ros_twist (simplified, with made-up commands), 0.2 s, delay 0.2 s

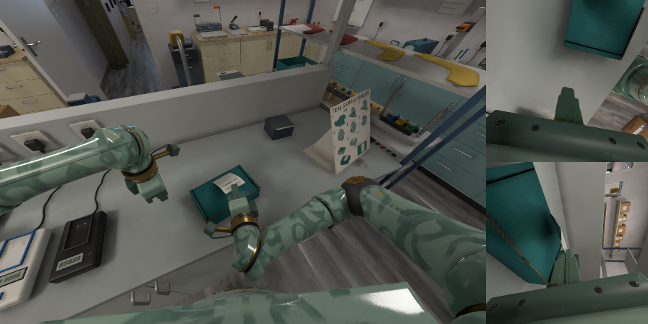R 402 -4 130, 96 13 -25, 23 14 96, 0. L 382 209 149, 4 1 -100, -86 -50 -4, 0. Base. Head -5 49. Camera 123 -6 574, 66 -6 -75, -8 -100 0

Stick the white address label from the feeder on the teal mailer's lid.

right_twist: {linear: {x: 0.000, y: 0.000, z: 0.000}, angular: {x: 0.00, y: 0.00, z: 0.00}}
right_gripper: {position: 0.000}
left_twist: {linear: {x: 0.000, y: 0.000, z: 0.000}, angular: {x: 0.00, y: 0.00, z: 0.00}}
left_gripper: {position: 0.000}
cmd_vel: {linear: {x: 0.000, y: 0.000}, angular: {z: 0.00}}
head: {pan: 0.00, tilt: 0.00}
